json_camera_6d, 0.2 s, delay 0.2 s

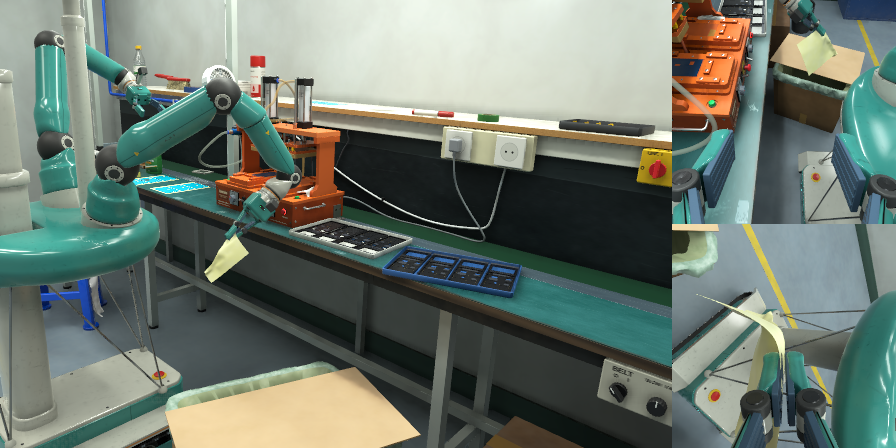R -282 33 1444, -64 72 -26, -62 -69 -38, 1. L -635 -387 1860, 63 64 -44, -68 18 -71, 70. Camera 1218, 4 -96 -28
{"right": {"position": [-0.282, 0.033, 1.444], "rotation": [0.453, 0.080, -0.888, -0.616, -0.692, -0.377], "gripper": 0.001}, "left": {"position": [-0.635, -0.387, 1.860], "rotation": [0.381, -0.747, -0.545, -0.677, 0.177, -0.715], "gripper": 0.070}}

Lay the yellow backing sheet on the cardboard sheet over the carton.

{"right": {"position": [-0.218, 0.106, 1.367], "rotation": [0.773, 0.016, -0.634, -0.481, -0.636, -0.603], "gripper": 0.000}, "left": {"position": [-0.635, -0.387, 1.860], "rotation": [0.381, -0.747, -0.545, -0.677, 0.177, -0.715], "gripper": 0.070}}
